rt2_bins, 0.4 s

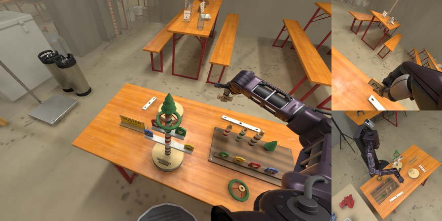R 535 -421 226, 4 -1 -100, 82 -57 4, 1, tips 13 32 105, 19 45 106, 5 46 104, -9 36 47, -18 35 42. Base. Head -13 50. Camera 126 -21 702, 63 -15 -76, -23 -97 0

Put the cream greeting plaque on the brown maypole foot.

0 128 128 128 128 128 128 255 128 128 128 128 128 128 128 128 129 128 128 128 128 128 128 131 103 167 128 128
